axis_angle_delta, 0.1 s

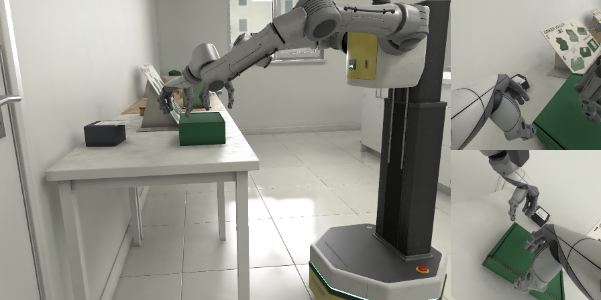R 688 29 927, -2 0 -100, 100 -7 -2, 66, tips 12 10 134, 25 92 135, 7 92 136, -12 92 131. L 835 86 925, 2 -33 -94, -83 51 -20, 53, tips 13 -15 134, 25 -84 135, 7 -85 135, -12 -86 132. Base. Camera 890 1375 1096, -16 -96 -24, -99 17 -3

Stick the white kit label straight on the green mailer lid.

right position: 0.0 0.0 0.0; gripper: 6.6; thumb: 0.0 0.0 0.0; index: 0.0 0.0 0.0; middle: 0.0 0.0 0.0; ring: 0.0 0.0 0.0
left position: 0.2 -0.4 0.3; rotation: 0.33 -0.56 0.76 0.6; gripper: 4.6; thumb: 0.1 -0.4 0.0; index: 0.0 0.5 0.0; middle: 0.0 0.5 0.0; ring: 0.0 0.5 0.0
base: 0.0 0.0 0.0
